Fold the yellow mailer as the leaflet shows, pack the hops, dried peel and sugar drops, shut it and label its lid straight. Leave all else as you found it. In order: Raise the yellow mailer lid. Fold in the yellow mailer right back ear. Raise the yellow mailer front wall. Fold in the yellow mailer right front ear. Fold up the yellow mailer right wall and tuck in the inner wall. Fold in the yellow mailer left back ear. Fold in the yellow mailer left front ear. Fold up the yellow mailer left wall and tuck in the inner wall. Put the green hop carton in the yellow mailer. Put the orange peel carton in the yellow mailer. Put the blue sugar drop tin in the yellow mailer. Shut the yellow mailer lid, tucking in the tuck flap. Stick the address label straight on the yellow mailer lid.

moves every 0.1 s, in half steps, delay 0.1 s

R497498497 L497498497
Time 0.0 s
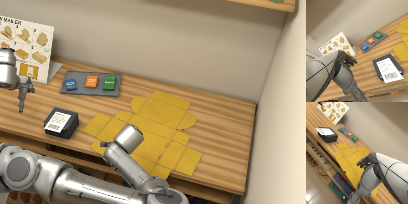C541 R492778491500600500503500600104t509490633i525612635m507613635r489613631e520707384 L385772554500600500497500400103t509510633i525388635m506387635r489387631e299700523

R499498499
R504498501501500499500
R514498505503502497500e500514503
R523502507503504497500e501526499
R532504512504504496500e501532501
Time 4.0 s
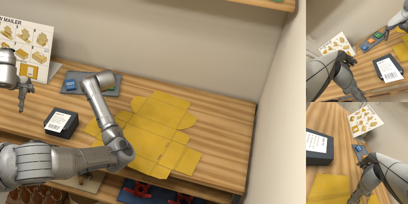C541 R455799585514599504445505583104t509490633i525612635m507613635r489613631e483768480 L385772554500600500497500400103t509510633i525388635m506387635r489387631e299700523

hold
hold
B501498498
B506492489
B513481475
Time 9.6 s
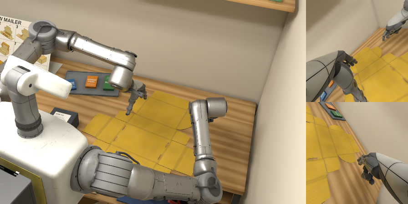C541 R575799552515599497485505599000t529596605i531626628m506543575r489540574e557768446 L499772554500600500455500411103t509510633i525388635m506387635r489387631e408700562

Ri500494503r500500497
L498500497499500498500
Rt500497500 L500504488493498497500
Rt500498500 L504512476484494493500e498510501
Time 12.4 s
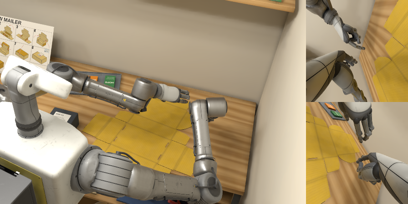C541 R575799552515599497485505599000t527587601i531618631m505544569r489541563e557768446 L538788583511575566401507509103t509510633i525388635m506387635r489387631e420741552

L451548504419404493500e526520477
L455538499430412493500e521520480
L460530499443424495500e518516484
L466524497454436497500
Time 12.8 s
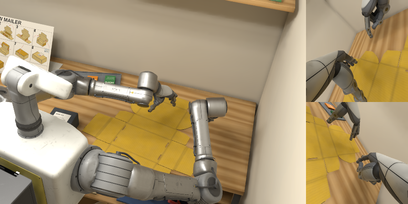C541 R575799552515599497485505599000t527587601i531618631m505544569r489541563e557768446 L527800582488599509419496441103t509510633i525388635m506387635r489387631e424745548

L472518496462448499500
L478514495472462500500
L485508495482476501500
L491504496491488501500
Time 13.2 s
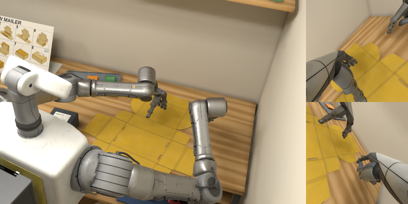C541 R575799552515599497485505599000t527587601i531618631m505544569r489541563e557768446 L522805580493597476447476419103t509510633i525388635m506387635r489387631e425748546

hold
L496498498500498500500
L497496499
hold
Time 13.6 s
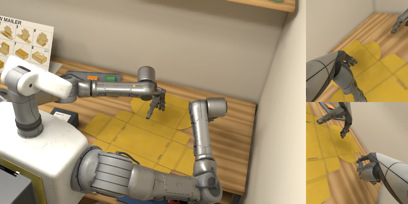C541 R575799552515599497485505599000t527587601i531618631m505544569r489541563e557768446 L521806579494596472452472417103t509510633i525388635m506387635r489387631e425749546

R498508504 L497502499t500498501i500502501m500502500r500502500
R501544518 L496514498t500495501i500503501r500503500
R504576533 L493526497t500499500i500499500m500501500r500502500
R505592539500498500500 L495532499t500498500i500501500m500503500r500502500
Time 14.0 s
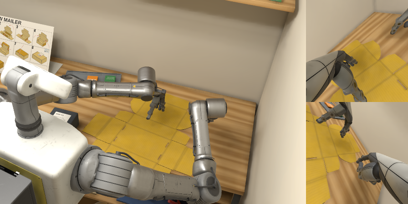C541 R576803554515599497485505599000t527587601i531618631m505544569r489541563e556769447 L521807579494596472452472417102t509508634i525390636m506389635r489389631e426749545

R505582535 L496532498t501496500i500502500m500505500r500505500
R501546518 L495530496i500502500m500505500
L495528496m500504500r500504500
L495526496
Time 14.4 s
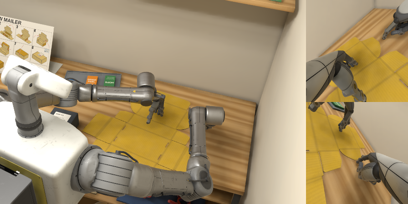C541 R577819561514599497484506599000t527587601i531618631m505544569r489541563e551771454 L521814579494596472452472417092t510503634i524396637m506393635r489393631e426752543

L496526498
L497526499t500493501m500502500
L496522498t500501500i500491498m500501500
L495518496t500501500i500494498m500499501
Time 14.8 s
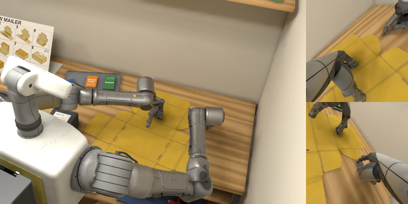C541 R577819560514599498484505599000t527587601i531618631m505544569r489541563e551771454 L521819579494596472452473417088t510501634i524397637m506397634r489395631e427754542

L494516494i500496498
hold
hold
hold
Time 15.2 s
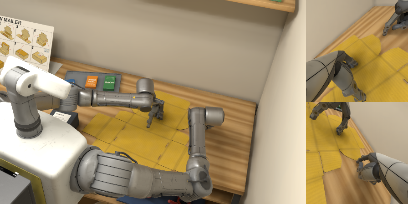C541 R577819560514599498484505599000t527587601i531618631m505544569r489541563e551771454 L521820579495597474452475416088t510502634i524396637m506398634r489395631e427755541

Li501496498
Lt500493501m500499502
Lt500485501i500501500m500502501
R500498500 Lt500481501i500503501m500503502
Lt499507499i501492498m500496502
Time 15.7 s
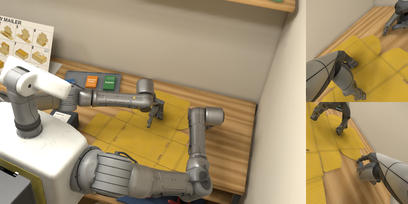C541 R577819560514599498484505599000t527587601i531618631m505544569r489541563e551771454 L521820580495597475452476416082t511496635i524397637m506399634r489395631e427755541

R498498501 Lt498513498i501498497
Li501495496m501494501
Li501497496m501494501
R498502501 L494516494i500499499
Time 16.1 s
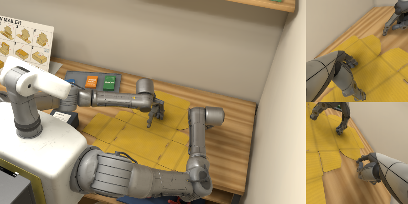C541 R577819561514599498484505599000t527587601i531618631m505544569r489541563e551771454 L521820579495597475452476416088t510501634i525395635m506398634r489395631e427755541

R492514502 L494520494i500502501m500493502
R489522505 L494526494m501492502
R492520502 L494530494
R497516502 L493534492i500501501m501490503
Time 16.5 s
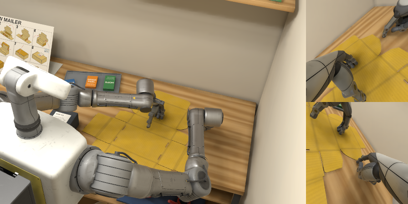C541 R576821561514599498484505599000t527587601i531618631m505544569r489541563e550772455 L521820580495597475452476416089t510502633i525395635m506399634r489396631e427755541

R498514501 Lm501488503
R498512504 Lm501487503
R494508509 Lm501486502
R489506513 Lm501484502
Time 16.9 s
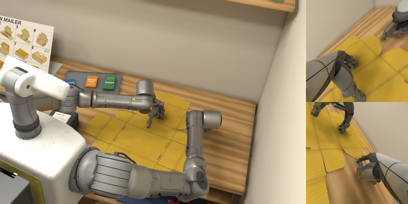C541 R575824561515599498484505599000t527587601i531618631m505544569r489541563e549773455 L522820580496597477452478415088t510502633i525396636m506401634r489395631e427756541

R488504514 Lm501483502
R488504514 Lm502482502
hold
Lm502481502
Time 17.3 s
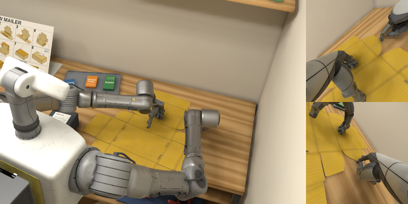C541 R573824563514599498484504599000t527587601i530617632m505544569r489541563e547773457 L522820580496597478452479415088t510502633i525396636m506400634r489395631e427756541

Ri502503499
Ri502504499 Lm502480501
Ri503504499
R496504505498500501500i503505498
R494504506500500504500i503506498 Lm503479501
R495502508501500506500
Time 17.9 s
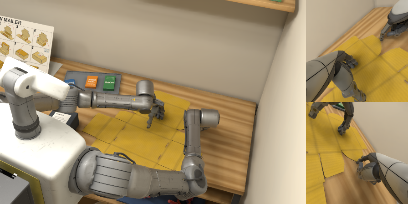C541 R573824564514599499485503599000t527587601i530615632m505544569r489541563e547773457 L522820580496597478452478415088t510502633i525395636m506400634r489395631e427756540

R495502508501498506500i504508497 Lm503478500
R494500509500498504500i504508497
R492498507500498504500
R492498507i505509496 Lm503477500
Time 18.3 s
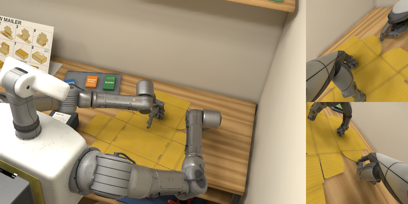C541 R573824564510599500485501599000t527587601i529614633m505544569r489541563e547773457 L522820580496597478452478415088t510502633i525395636m506400634r489395631e427756541

R494500506501498506500
R496504505508498516500i506510496
R496506505514500527500i506512495 Lm503476499
R497508507516500530500i506513495 Li500500499
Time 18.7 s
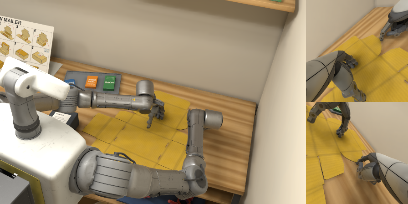C541 R573824564505600502485498599000t527587601i530613633m505544569r489541563e548772457 L522820580496597478452478415088t510502633i525395636m506400634r489395631e427756541

R497506507513498529500i506514494 Lm504475499
R494506509513498529500i506515494
R491504508515498528500i506516494 L492532495
R485504507514502531500i507516493 Li500501501
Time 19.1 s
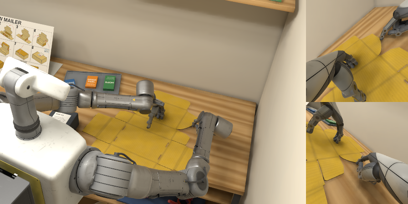C541 R573826564484598512487486598000t527587601i530613633m505544569r489541563e548772457 L521820580496597478452478415089t510502633i525395635m506399634r489395631e427756541

R481502507512504532500i508517493
R477502509512506532500i508515493
R476502510512506532500i509515492
R480502505508508528500i499497501
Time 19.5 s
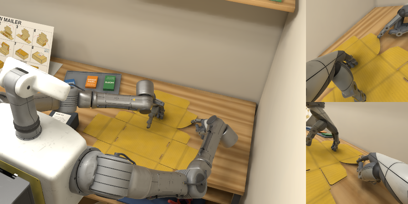C541 R569826565464590523496473596000t527586601i535627628m505544569r489541563e547773457 L521820580496597478452478415090t510502633i525394635m507397634r489395631e427756541

R481498504506508525500i495491504 Lm503478500
R481496504503508524500i494490505
R483496503499510522500i497493503 Li499502500m502479500
R492492498486512520500
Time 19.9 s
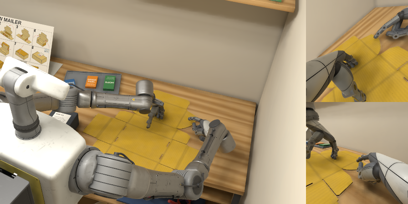C541 R565825566449581530507469595000t527586601i532622630m505544569r489541563e544776457 L521820580496597478452479415090t510502633i525395635m507397634r489395631e427756541

R501488490475512517500
R507486489470510516500 Li499502501
R507486489469510514500 Lm502479501
R506486491469510514500 Li500502501m502480501
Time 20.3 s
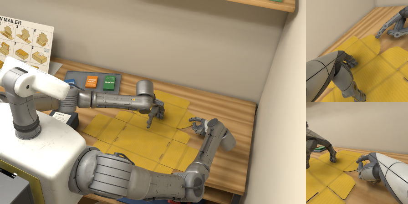C541 R564823564441577523518485597000t527586601i532619631m505544569r489541563e546775455 L521820580496597478452479415090t510502633i525395635m507397634r489395631e427756541

R508486493469512514500
R509488495470514516500
R504494495473516517500
R498498497478520518500 Lm503480501
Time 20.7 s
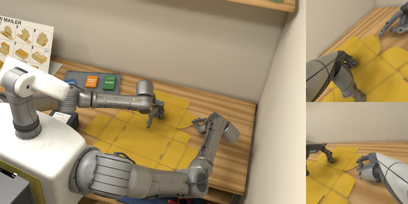C541 R565819562434574512527509596000t527586601i532619631m505544569r489541563e549771457 L521820580496597478452479415089t510502633i524396636m506397634r489395631e427756541

R495502496481522519500 Li501501500
R495504496484524519500
R493504497484526519500
R493506497484526519500 Lm502480501
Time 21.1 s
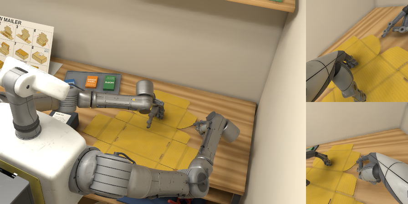C541 R564819560426566513540527588000t527586601i532619631m505544569r489541563e549772456 L521820580496597478452479415089t510502633i525396636m507398634r489395631e427756541

R495506499484522517500
R497504502492512510500 Li500501500m502481501
hold
Li500500499
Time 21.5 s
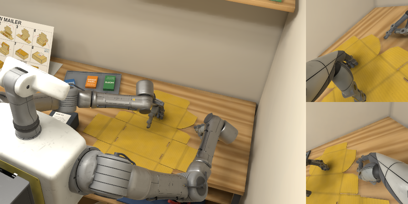C541 R563819560421559518548541578000t527586601i532619631m505544569r489541563e548774454 L521820580496597478452479415089t510502633i525396636m507398634r489395631e427756541

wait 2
Li500499500
R502502503
R500504504
hold
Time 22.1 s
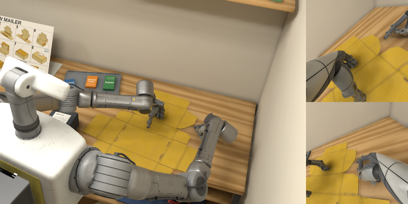C541 R563819560421559518548540578000t527586601i532619631m505544569r489541563e548774454 L521820580496597478452479415089t510502633i525395635m506398634r489395631e427756541

hold
hold
R504502500500490488500
R507502500502480476500
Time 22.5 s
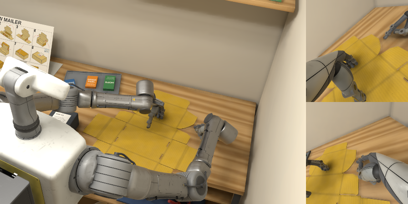C541 R563820560421559518548540578000t527586601i532619631m505544569r489541563e548774454 L521820580496597478452479415089t510502633i525395635m506398634r489395631e427756541

R511502503503476470500 Lm502482501
R510504501506476471500
R510502501506476471500
R508502502503476470500
